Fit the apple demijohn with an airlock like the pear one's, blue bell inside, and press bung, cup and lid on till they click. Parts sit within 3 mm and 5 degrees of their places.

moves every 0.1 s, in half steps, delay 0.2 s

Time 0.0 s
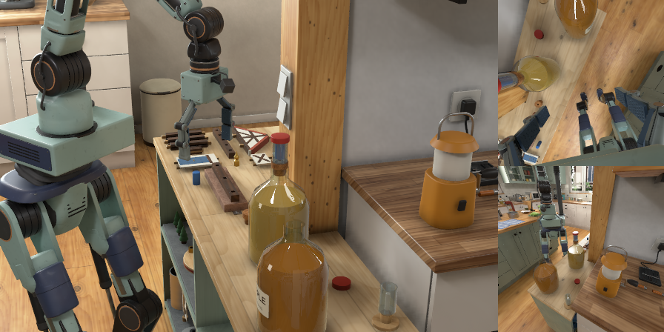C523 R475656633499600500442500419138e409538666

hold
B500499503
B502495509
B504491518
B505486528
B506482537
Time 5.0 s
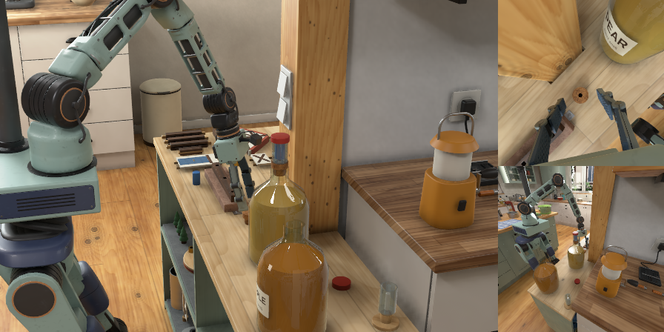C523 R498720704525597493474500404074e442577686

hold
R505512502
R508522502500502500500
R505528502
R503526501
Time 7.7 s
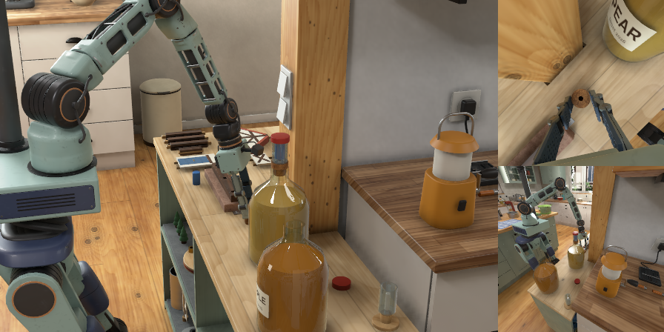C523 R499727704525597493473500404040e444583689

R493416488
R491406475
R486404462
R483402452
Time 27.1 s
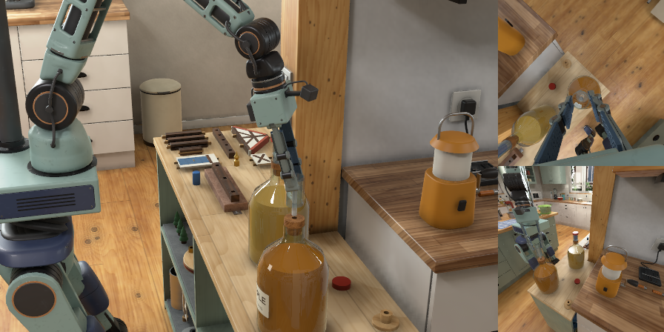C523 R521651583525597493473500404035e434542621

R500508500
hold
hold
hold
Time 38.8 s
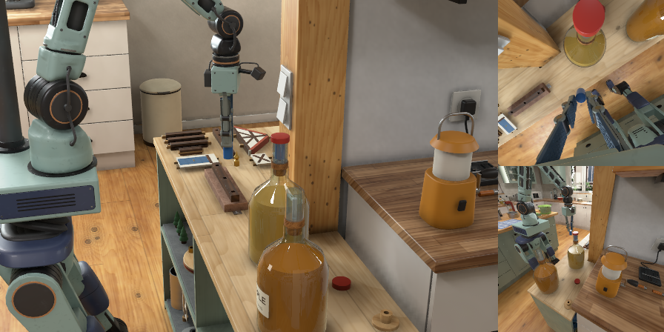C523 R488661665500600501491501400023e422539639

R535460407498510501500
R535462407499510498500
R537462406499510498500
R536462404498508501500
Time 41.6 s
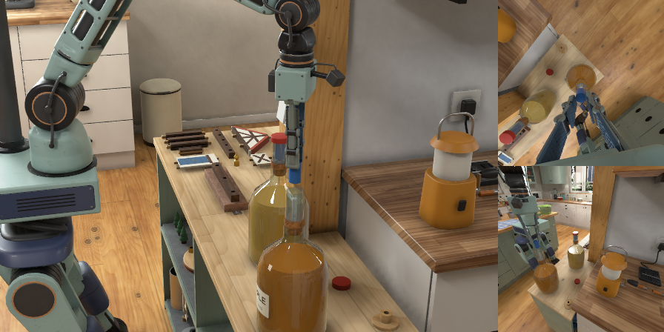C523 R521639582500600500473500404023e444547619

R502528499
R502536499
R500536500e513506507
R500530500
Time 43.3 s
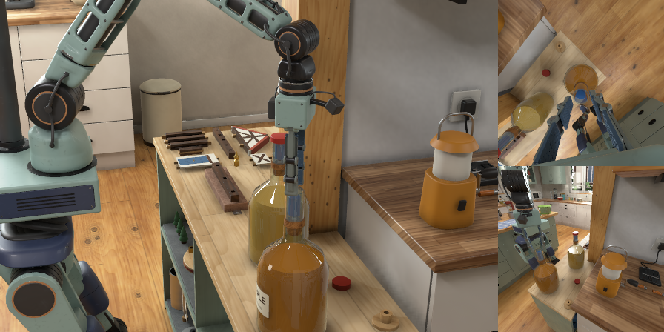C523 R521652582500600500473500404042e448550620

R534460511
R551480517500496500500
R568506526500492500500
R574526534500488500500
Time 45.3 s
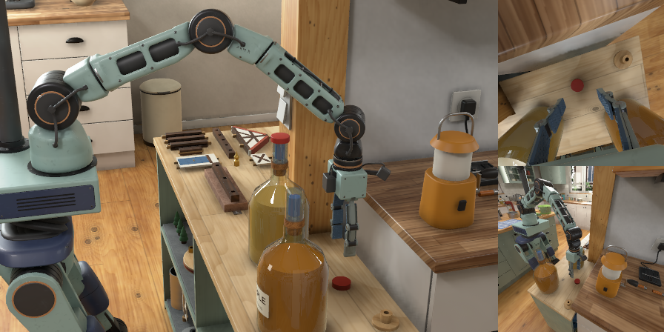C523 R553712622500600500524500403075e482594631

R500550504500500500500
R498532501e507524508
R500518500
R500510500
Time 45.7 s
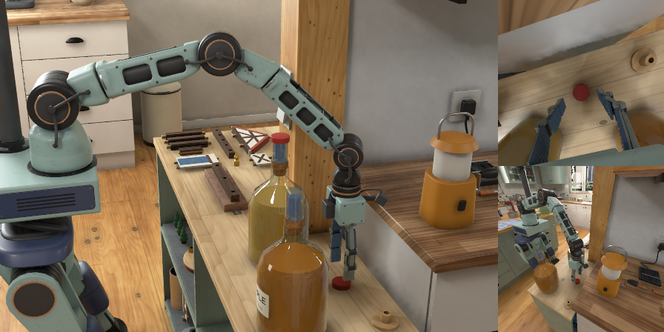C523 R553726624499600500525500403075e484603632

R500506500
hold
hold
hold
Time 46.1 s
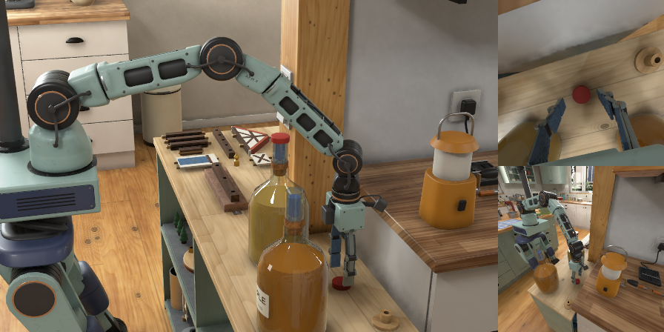C523 R553728624500600500525500403075e485604632

R499514498
R499528498
R502526499
R502516499
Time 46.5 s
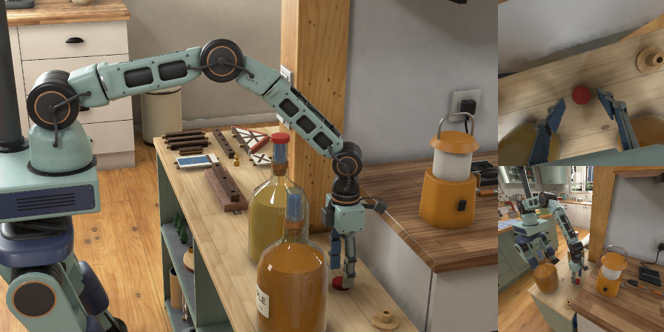C523 R553731624500600500525500403075e485606632

hold
hold
hold
R500500500500500500460
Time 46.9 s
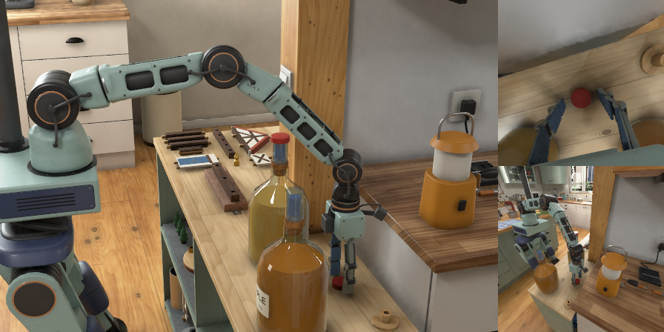C523 R553733624500600500525500403075e486608632

R500500500500500500460
R500500500500500500460
R500500500500500500460
R500500500500500500460
R500500500500500500490
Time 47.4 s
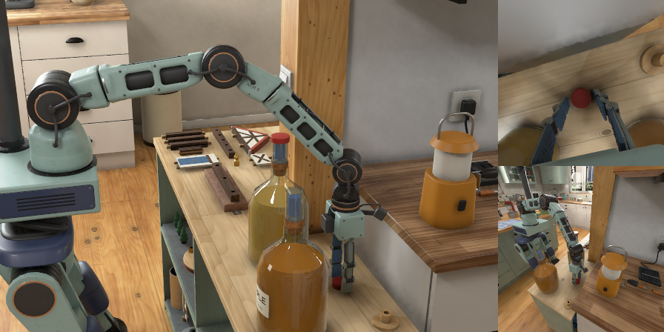C523 R553733624500600500525500403045e486608632

R500500500500500500490
R500500500500500500490
hold
hold
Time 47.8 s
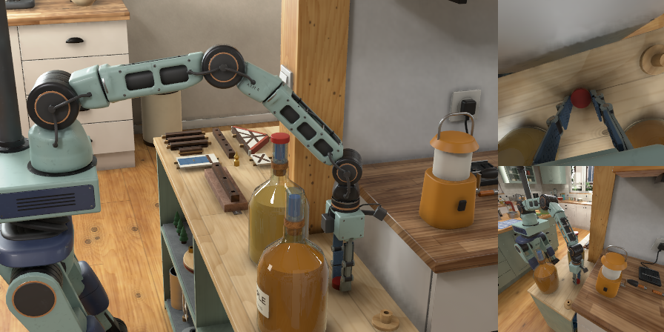C523 R553733624500600500525500403043e486608632

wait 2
R500474500
R499446498
R498420497500504500500
R493410492500508500500
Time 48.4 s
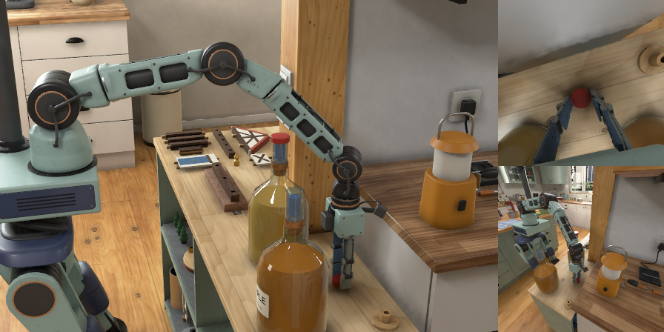C523 R554727624500600500525500403043e484603632

R489402485500510500500
R486402478499512503500
R485402474499516503500
R484402472501518502500
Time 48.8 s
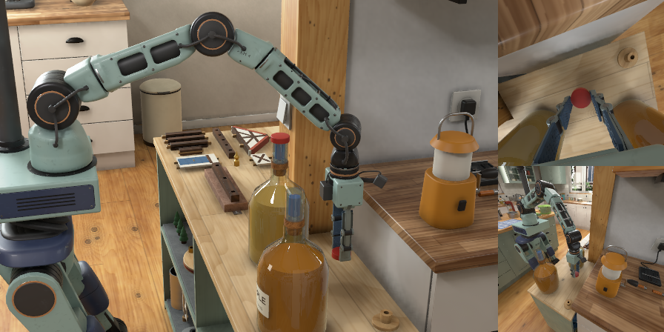C523 R552709621501600500519500402043e481591632

R482406471501518502500
R481404467500518500500
R479404466498518501500
R477406467499520503500
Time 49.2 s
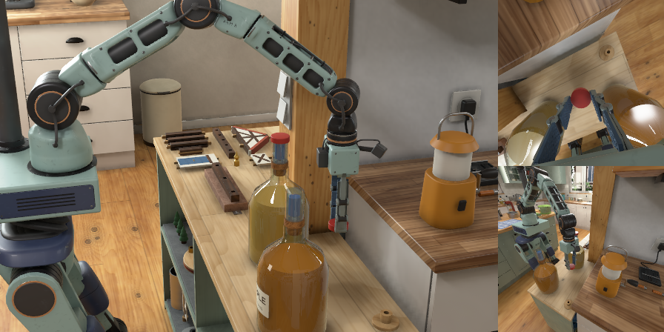C523 R548685614501600500504500400043e471573629

R477408467501520502500
R475408464501518502500
R470410459501518502500
R468416459500518500500
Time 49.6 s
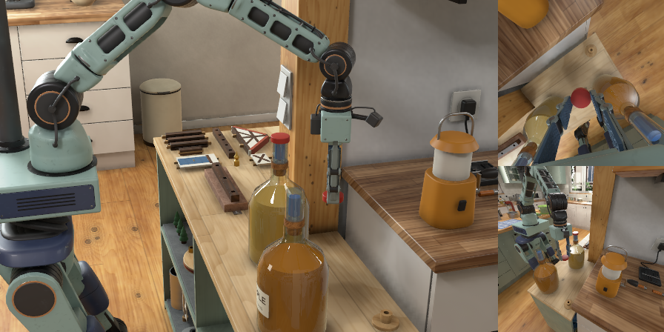C523 R542664606500600500489500401043e463562627

R461420455500516500500e460466495
R456422449499514503500
R450432448499510503500
R448442444500508500500
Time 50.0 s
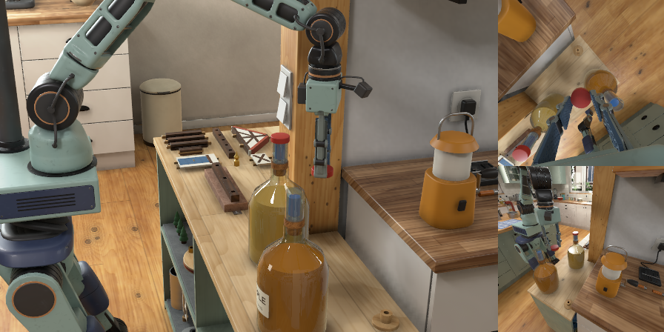C523 R534646596500600500477500403043e454554625

R452462451500504500500
R459484459
R472514470
R483534482
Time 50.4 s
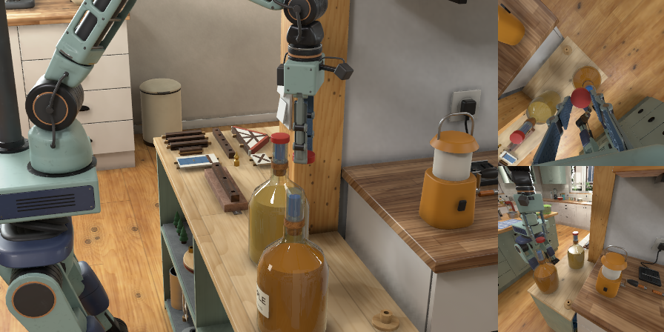C523 R525637586501600500473500404043e447549622

R493534492
R496524497
R497514499
R500506500
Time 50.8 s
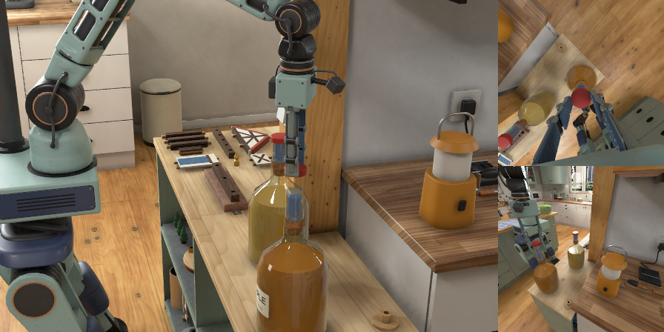C523 R521644582500600500473500404043e446548620

R503502501
hold
hold
hold
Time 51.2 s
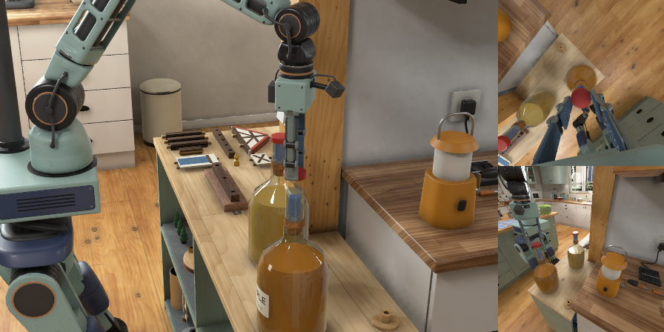C523 R521644582500600500473500404043e446549620

R496512500498500492500
R492526502497500486500
R492528502496500484500
R494526501494500485500
R497522502497500490500
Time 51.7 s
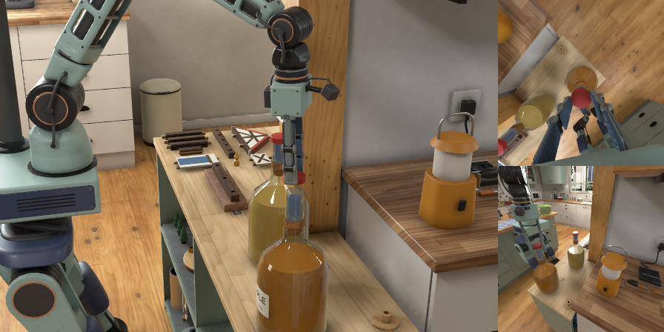C523 R520648583507600498473500404043e441546621

R498518501
R503510498
R506506499
R508504498
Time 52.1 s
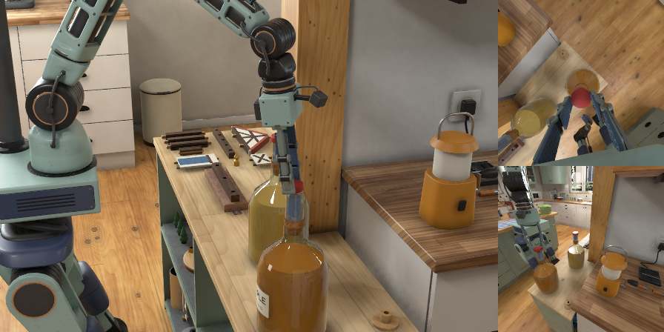C523 R520652583513599497473500404043e440545621

R510506497499502503500
R510506497503502514500
R506504499507500526500
R504502500506500519500
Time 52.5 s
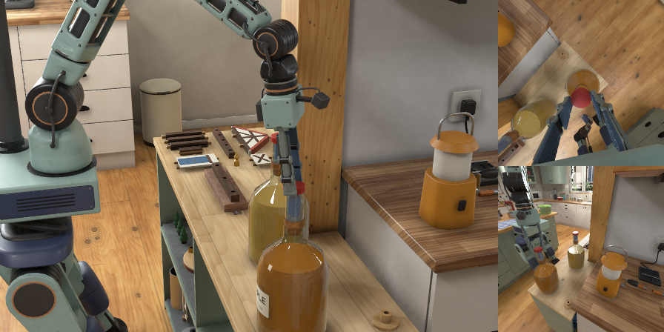C523 R521653583511599497473500404043e444547621

hold
R498498501
hold
R500502500
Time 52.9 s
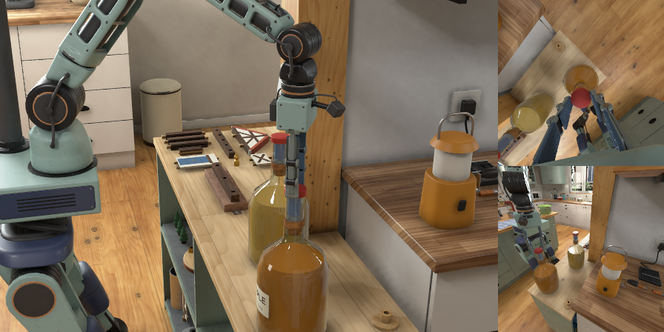C523 R522654582499600500472500404043e449551620

R500508500
R498512501
R498516501
R498522501
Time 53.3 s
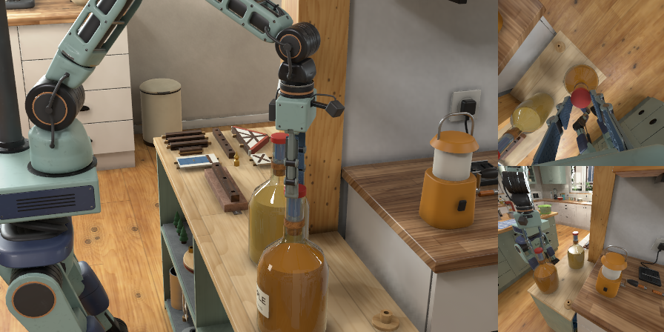C523 R521654582500600500473500404043e449551620

R500528500
R500534500
R498534501
hold
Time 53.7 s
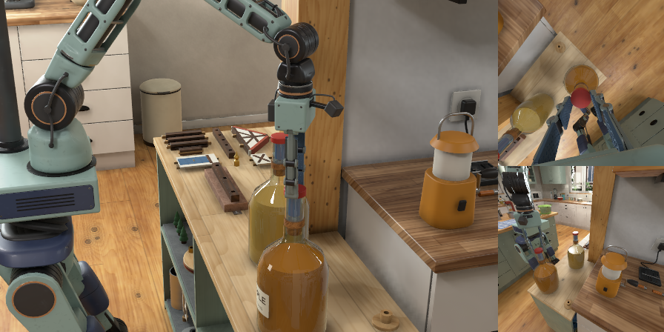C523 R521654582501600500473500404043e449551620

hold
R498522501
R498512501
R498504501
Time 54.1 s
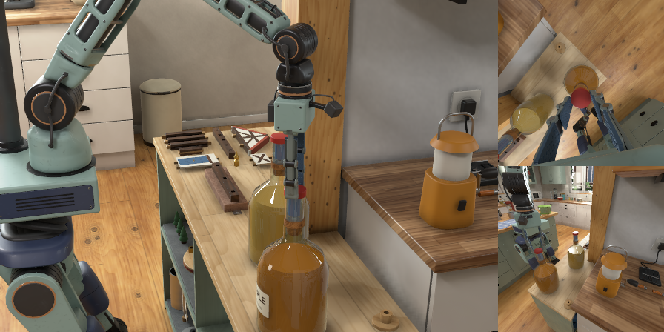C523 R521654582501600500473500404043e449551620

R498498501
R498496501
hold
hold
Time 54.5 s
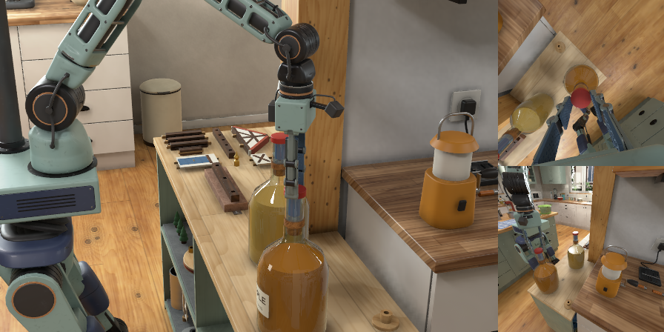C523 R521654582500600500473500404043e449551620

R498498501
R498500501500500500518
hold
hold
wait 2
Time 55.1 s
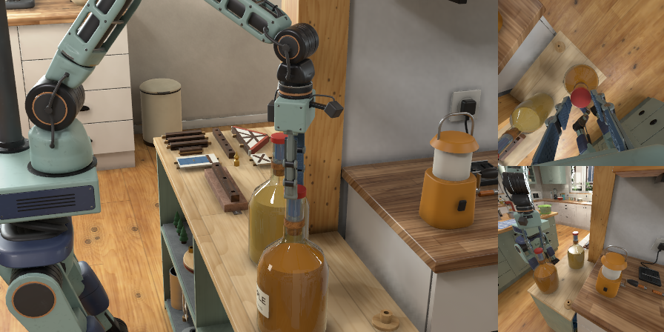C523 R521654582500600500473500404058e449550620

hold
R500472500500500500540
R498446501500500500540
R487438505500500500540
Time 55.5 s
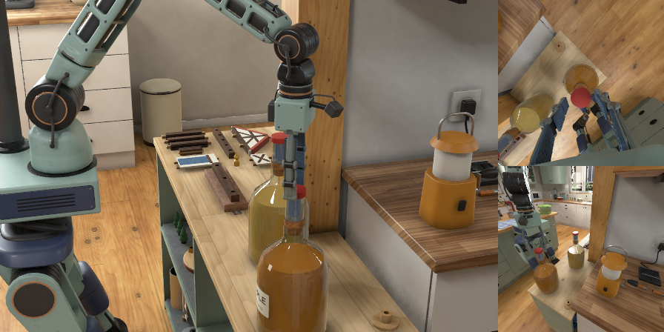C523 R521654582500600500473500404061e449550620

R471448509501500502540
R445462520501500502540
R423474527500500500540
R422480528500500500529
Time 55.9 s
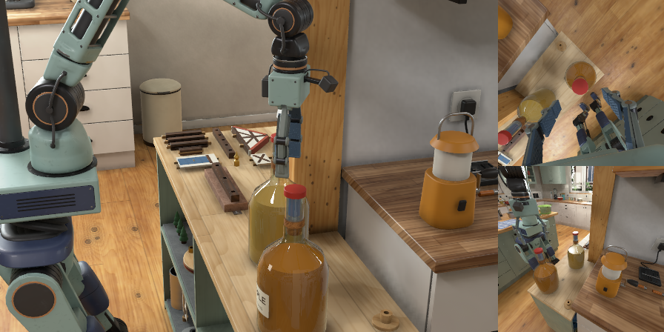C523 R515640585500600500473500404109e439544621

R432486522
R451492516
R467494511
R483496507
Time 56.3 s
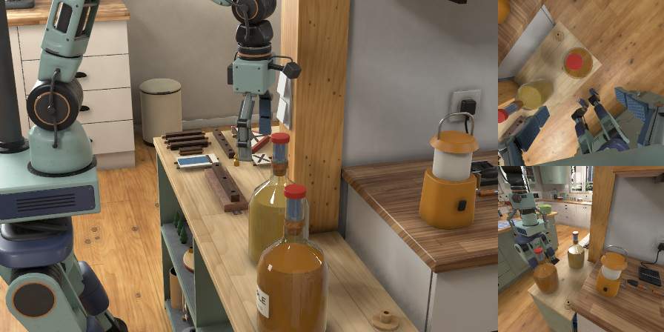C523 R500637589501600500473500404138e423538622

R495498503
hold
hold
hold
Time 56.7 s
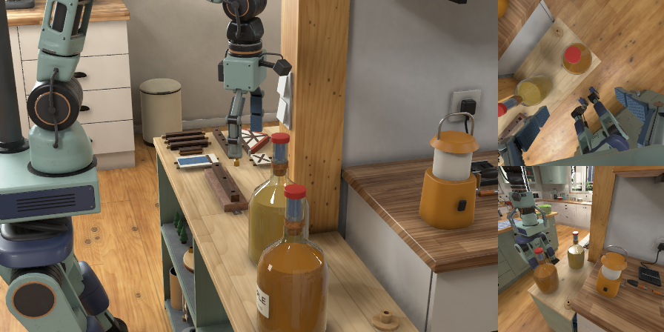C523 R498636590500600500473500404138e421537622

hold
hold
hold
hold
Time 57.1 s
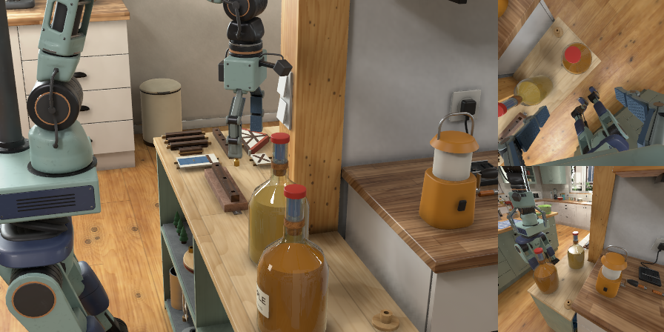C523 R498636590500600500473500404138e421537622

hold
hold
hold
hold
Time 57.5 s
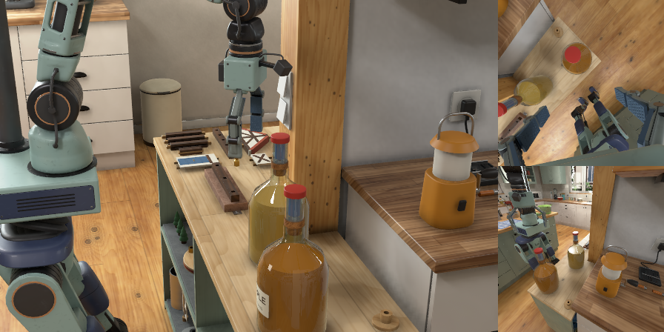C523 R498636590500600500473500404138e421537622

done
